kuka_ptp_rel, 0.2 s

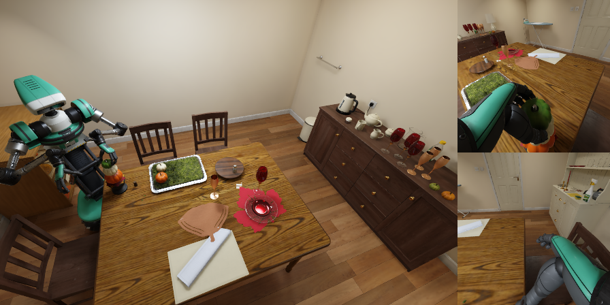R joints 61 48 -47 117 28 -98 115, 566 -210 335, 50 30 -82, 51 -86 0, 96, tips 15 -23 117, 21 117 118, 4 117 119, -13 118 115, -28 115 95. L joints 53 26 -45 115 25 -91 88, 533 22 304, 21 -48 -85, -92 -40 0, 71, tips 15 -3 125, 21 -88 125, 4 -90 126, -13 -83 121, -27 -83 110. Torso joints 296. Base. Camera 1799 -390 1414, -38 63 -68, 83 55 5

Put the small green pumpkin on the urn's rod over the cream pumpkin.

L: GRIP(73.9)
L: SET_thumb({thumb_x -0.1, thumb_y 2.4, thumb_z -0.1})
L: SET_index({index_x 0.1, index_y -1.9, index_z 0.0})
L: SET_middle({middle_x -0.2, middle_y -2.2, middle_z 0.0})
L: SET_ring({ring_x -0.1, ring_y -2.0, ring_z 0.0})
L: SET_little({little_x 0.0, little_y -1.2, little_z 0.0})
